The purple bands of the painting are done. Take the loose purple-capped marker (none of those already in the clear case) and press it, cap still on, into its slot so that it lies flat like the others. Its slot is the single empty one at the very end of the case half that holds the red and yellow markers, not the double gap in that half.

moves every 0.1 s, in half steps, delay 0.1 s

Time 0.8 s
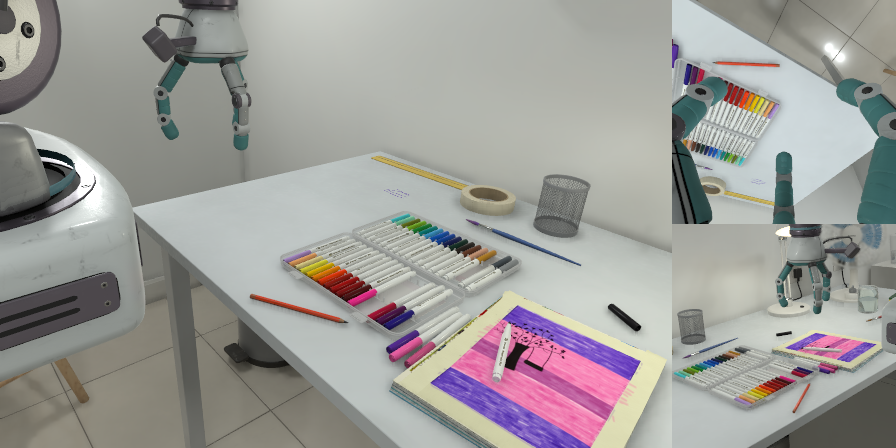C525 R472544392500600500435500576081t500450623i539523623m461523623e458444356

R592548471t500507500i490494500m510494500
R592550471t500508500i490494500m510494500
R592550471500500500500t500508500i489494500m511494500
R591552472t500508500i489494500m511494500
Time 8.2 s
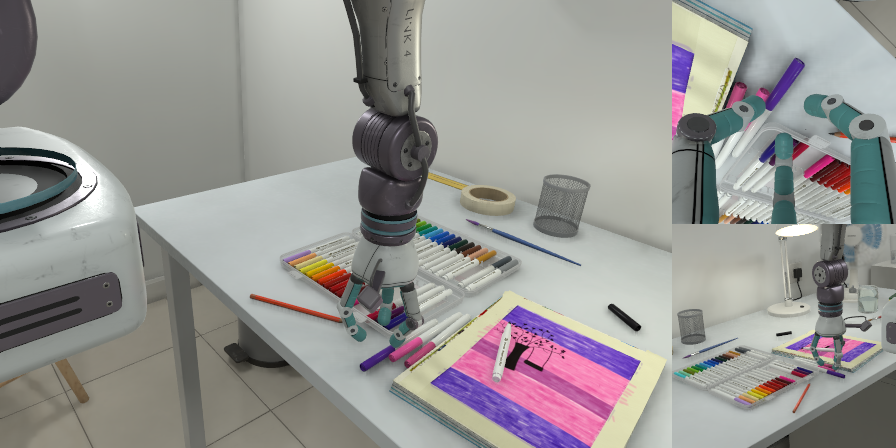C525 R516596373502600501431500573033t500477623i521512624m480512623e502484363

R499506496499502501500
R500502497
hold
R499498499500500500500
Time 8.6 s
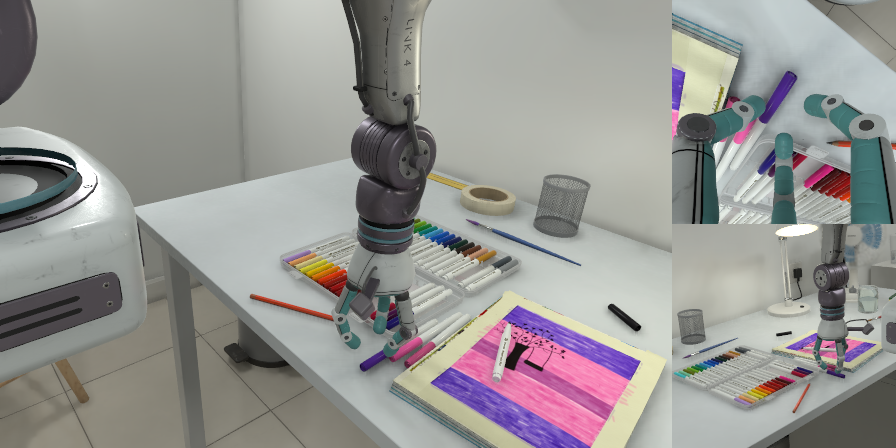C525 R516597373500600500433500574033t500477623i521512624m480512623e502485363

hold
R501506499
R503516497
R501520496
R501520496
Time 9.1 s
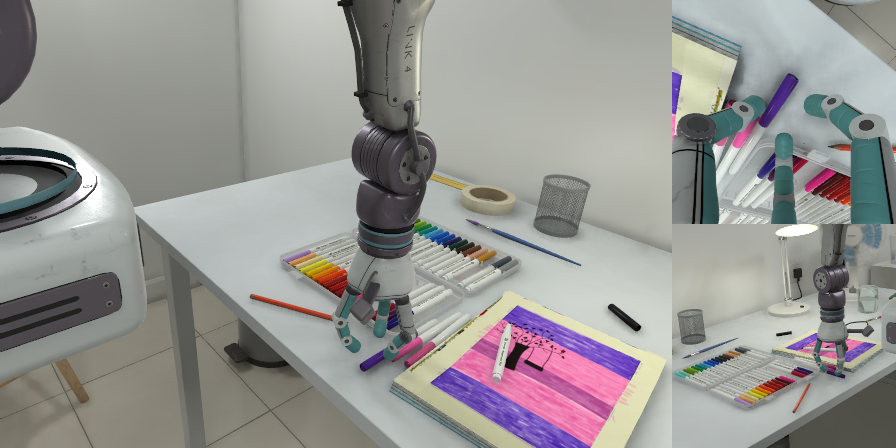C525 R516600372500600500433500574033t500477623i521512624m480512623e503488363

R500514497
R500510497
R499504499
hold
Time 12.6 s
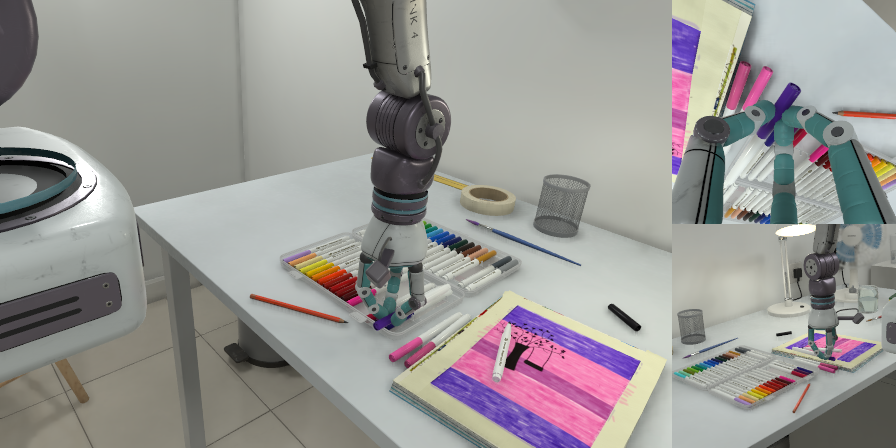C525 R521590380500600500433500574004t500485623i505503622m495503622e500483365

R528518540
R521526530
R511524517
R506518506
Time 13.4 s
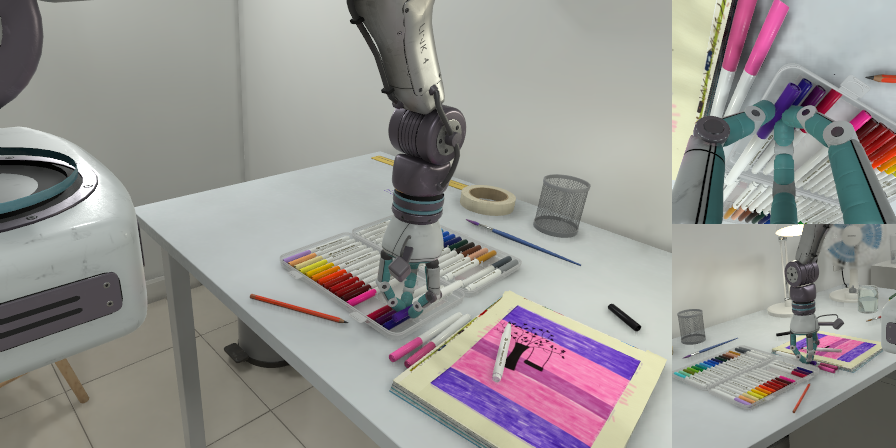C525 R526596389500600500433500575004t500485623i505503622m495503622e501492368

R501514499
R501514499
R500508500
R499504499
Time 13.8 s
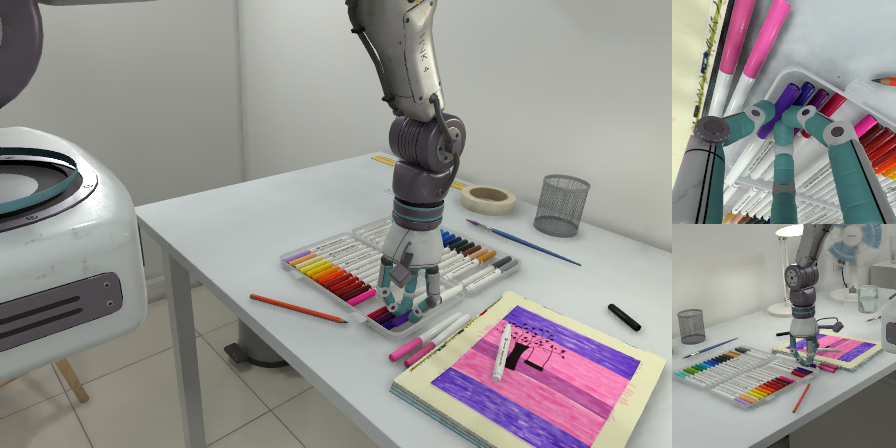C525 R527598389500600500433500575004t500485623i505503622m495503622e502494368

hold
Rt500510495i493496494m507496494
Rt500503498i502501499m498501499
Rt500498500i509505501m491505501
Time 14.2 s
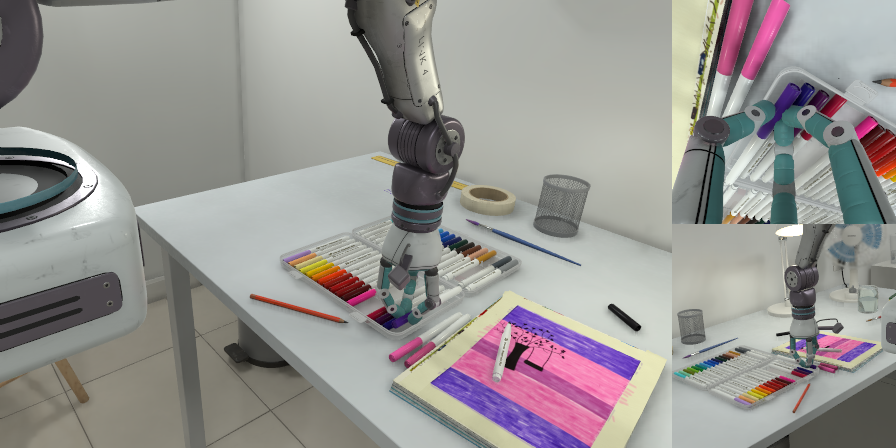C525 R527599389500600500433500575005t500485623i505503622m495503622e502494368

Rt500498500i510506502m490506502
Rt500498500i510506502m490506502
Ri505503501m495503501
Ri501501500m499501500
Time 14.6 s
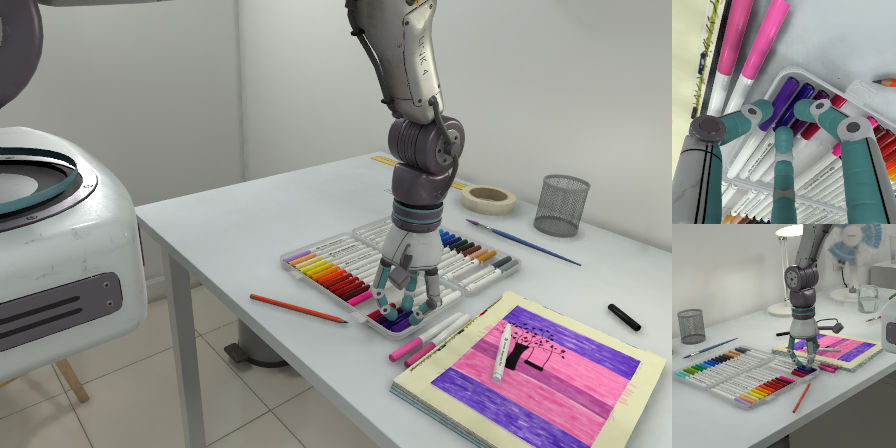C525 R527599389500600500433500575022t500483623i515509624m485509624e502494368

R500498497
R500492497
R503488497
R513490493
R523494489
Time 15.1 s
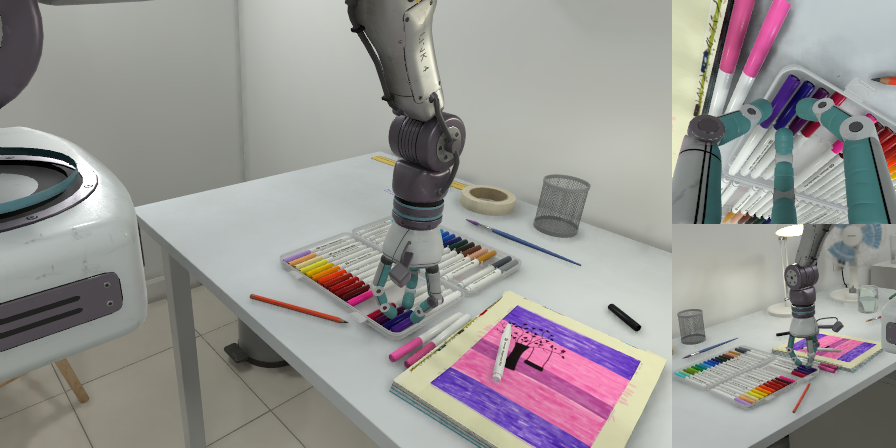C525 R527597389500600500433500575021t500483623i515509624m485509623e502493368

R520498489
R509500494500502500500
hold
hold
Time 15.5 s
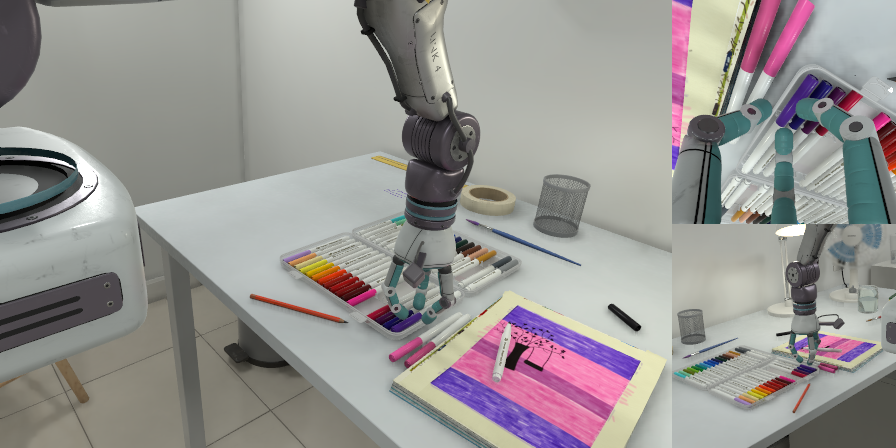C525 R530597388500600500434500575021t500483623i515509624m485509623e503494367

R500498497
R500500497
R500504497500498500500
R501508499
R501508499
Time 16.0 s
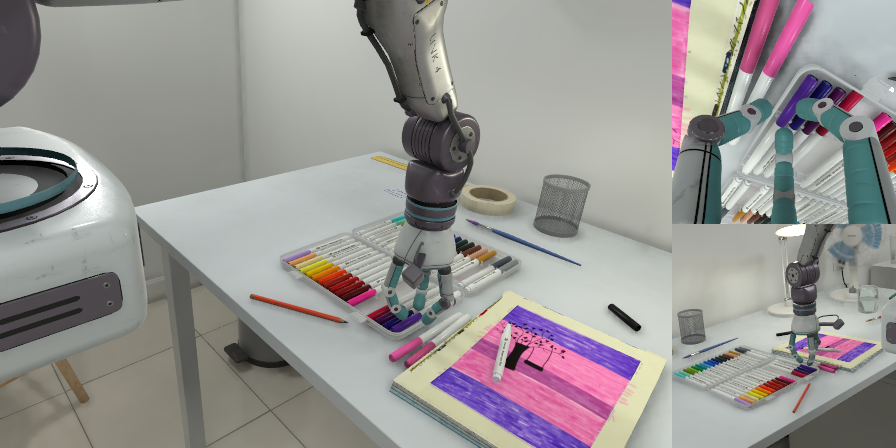C525 R530598388500600500433500575021t500483623i515509624m485509623e503495367

R500508497
R500506497
R500506494
R501506493
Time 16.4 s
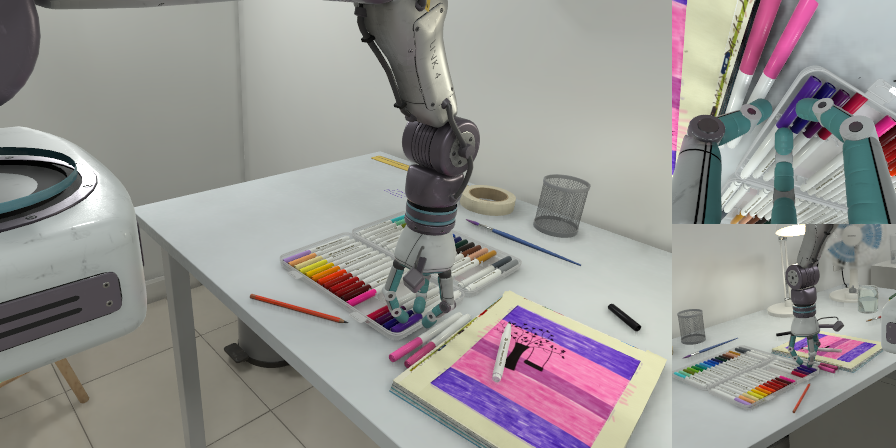C525 R531599388500600500433500574021t500483623i515509624m485508623e503496367

R501506493
hold
hold
hold
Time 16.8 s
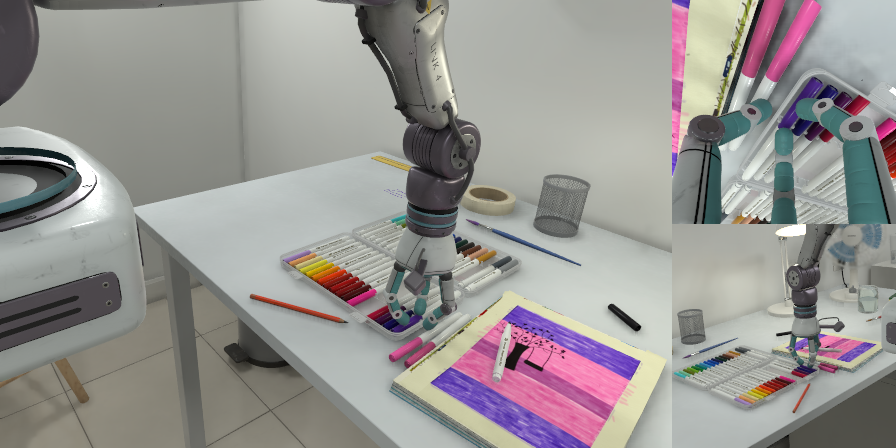C525 R531599387500600500433500575021t500483623i515509623m485509623e503496367

hold
R500494497
R501486499
R510482507503500497500
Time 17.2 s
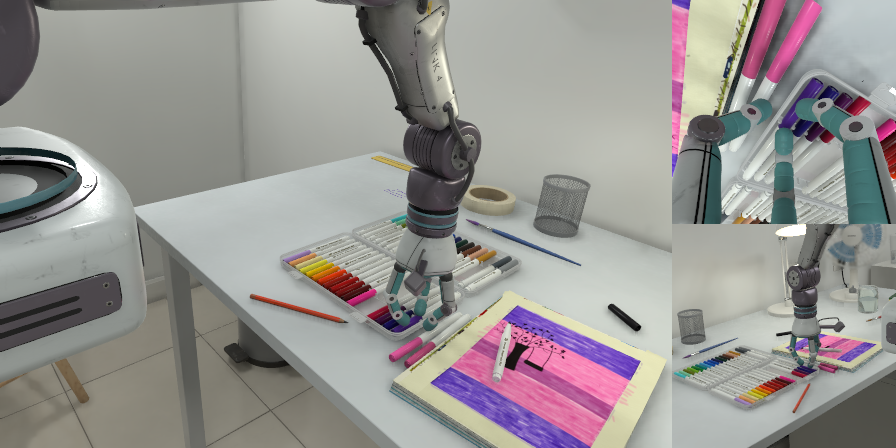C525 R531599387500600500433500575021t500483623i515509623m485509623e503495366

R520482517506500492500
R537486531510500487500
R551490543511500483500
R558496550514500480500
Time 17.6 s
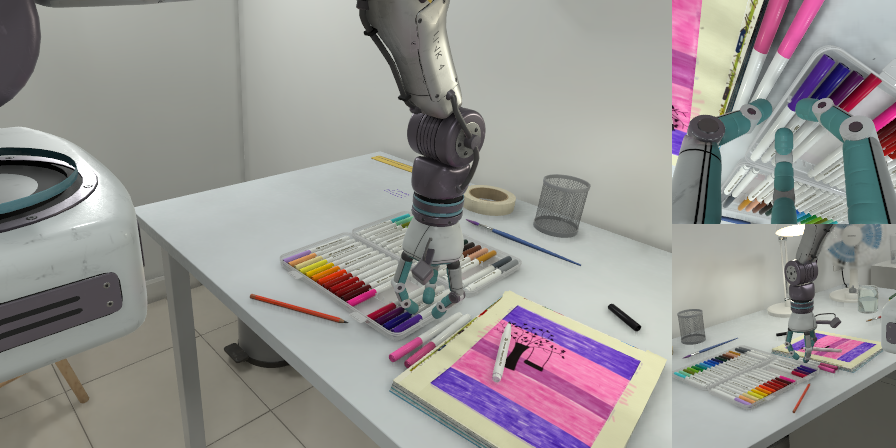C525 R536596392506600504433501575021t500483623i515509623m485509623e503496367

R558502550514500480500
R545508540513500484500
R532514527509500489500
R516514513506500492500
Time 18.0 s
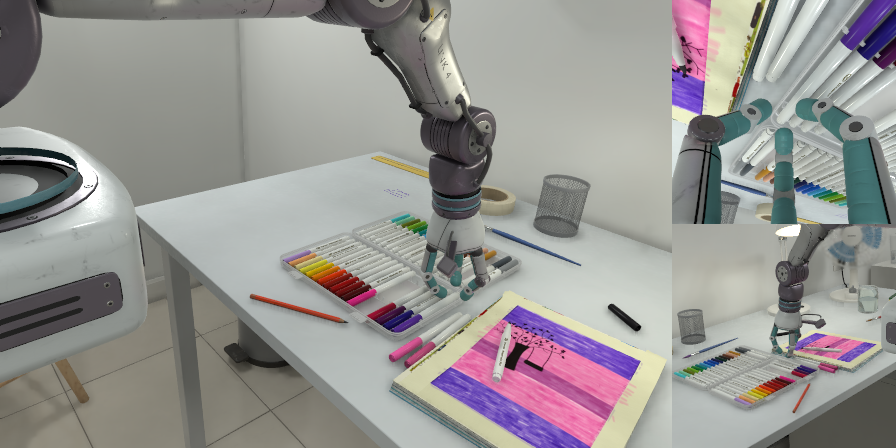C525 R547597402517598513434502575021t500483623i515509623m485509623e503503368

R506512503
R499508499501500499500
R500508497
R500508497
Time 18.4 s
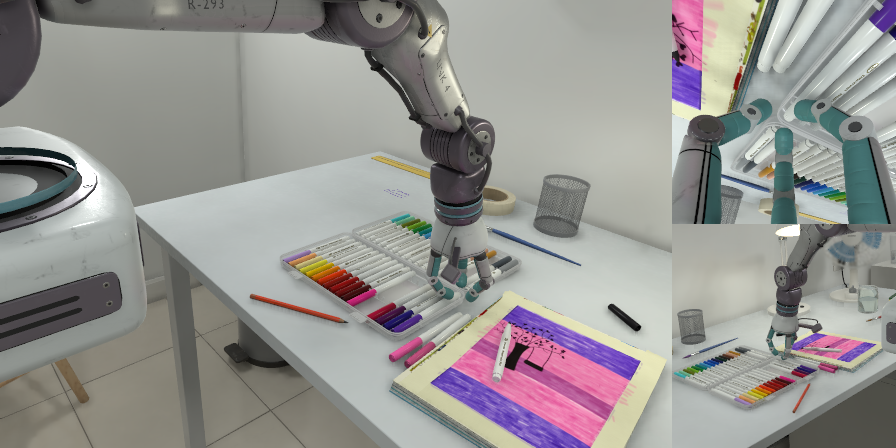C525 R548599403519597514434502575020t500483623i513508622m485509623e503505368

Ri502501501
Ri503502502
Ri504502502
hold
R501498499i505503502
R501490499
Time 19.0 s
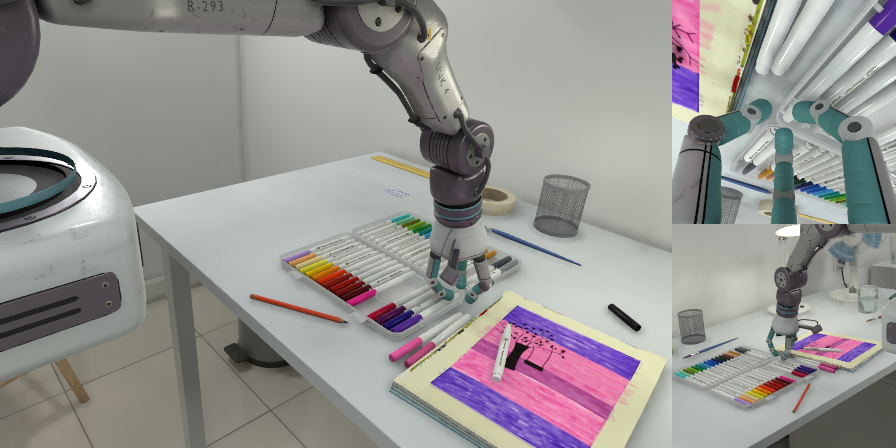C525 R548599403519597514434502575019t500483623i513507622m485509623e503505368

R500480497499500501500t500488500i517510502m490506500
R499470496499500504500t500477500i525514500m480512500
R493458493496500507500i518511499
R484446487493500510500i510506499
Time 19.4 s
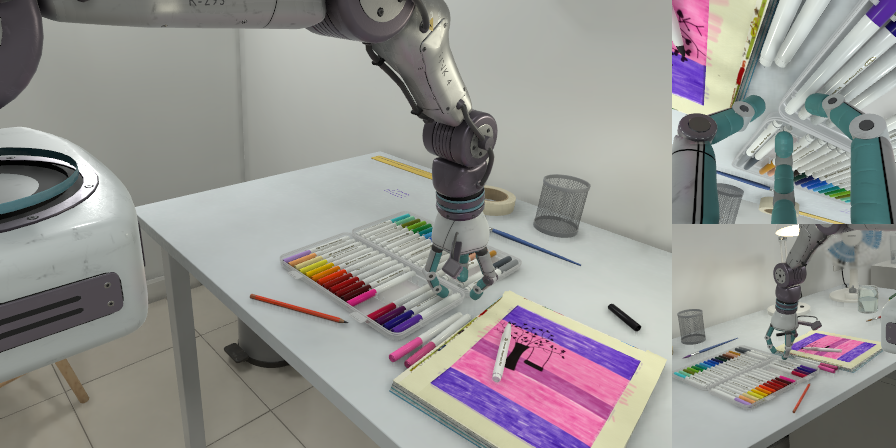C525 R548595403518597513434502575051t500468624i530517624m474515624e503501368

R475442480491500511500i502501499
R468444473490500513500
R459454467490500513500t500499500
R452464463491500514500
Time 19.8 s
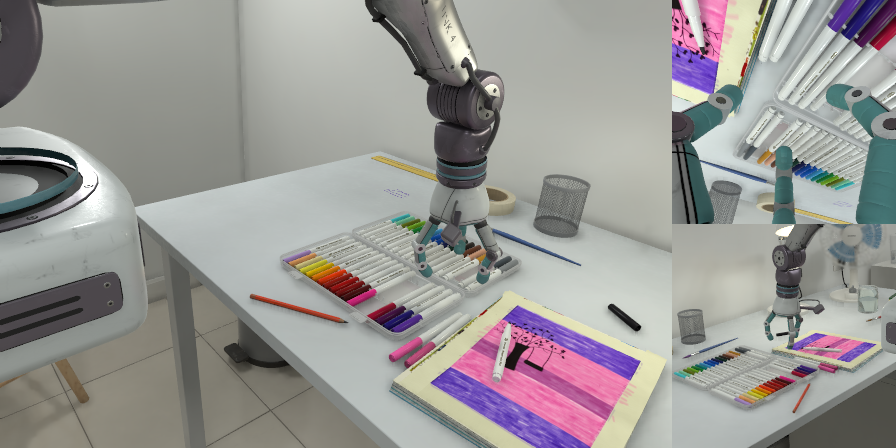C525 R543584399510599508433501575067t500460623i535520623m465520623e501490367

R449472463490500513500
R452480466491500511500
R463486472493500510500
R475492480496500507500
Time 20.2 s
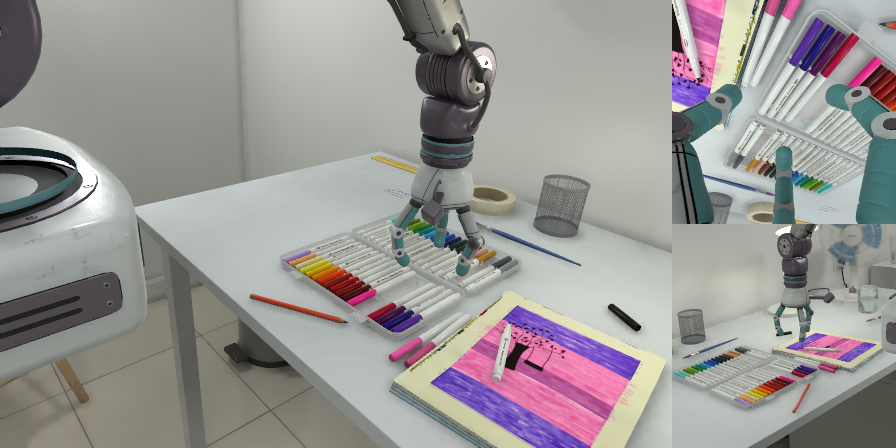C525 R533579392503600502433500575068t500459623i535520623m465520623e499482365

R486496489
R494498494499500501500
hold
hold
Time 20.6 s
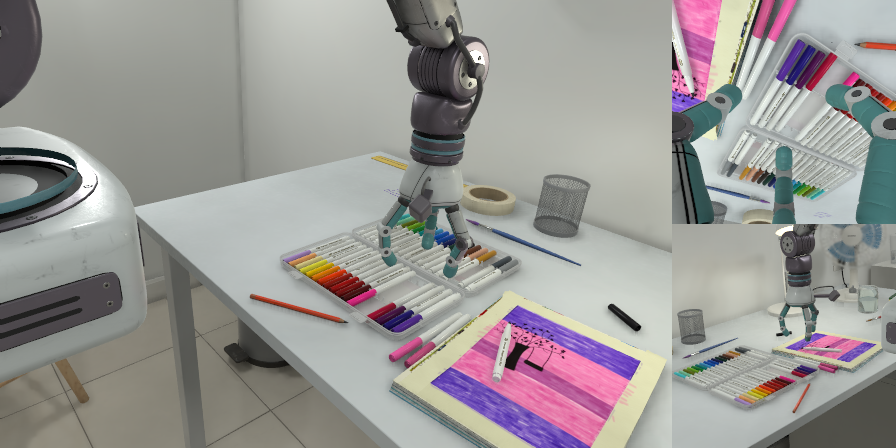C525 R530578390500600500433500575068t500459623i535520623m465520623e499481365

hold
hold
hold
hold
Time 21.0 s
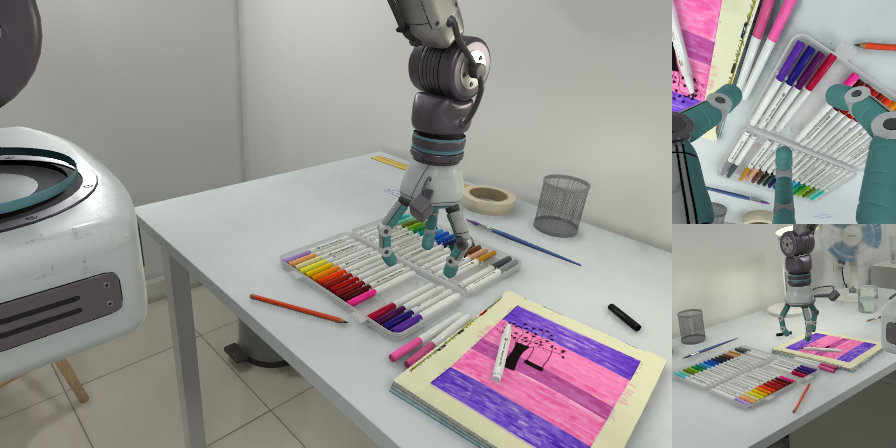C525 R530578390500600500434500575068t500459623i535520623m465520623e499481365

hold
hold
hold
hold
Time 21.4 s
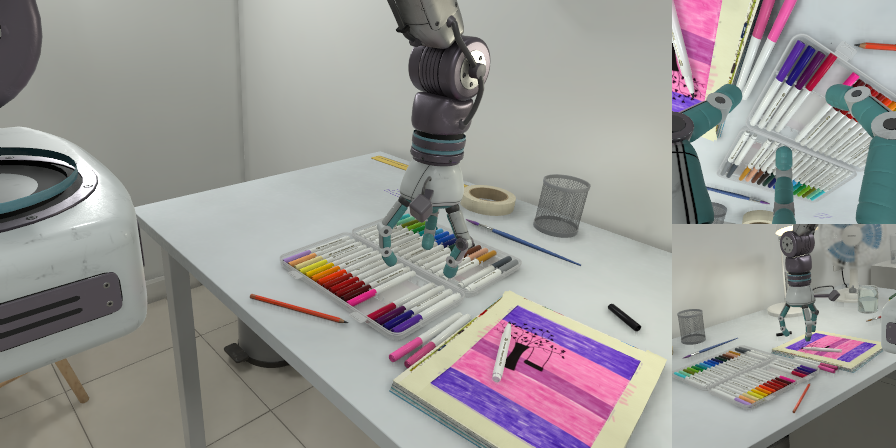C525 R530578390500600500434500575068t500459623i535520623m465520623e499481365

done
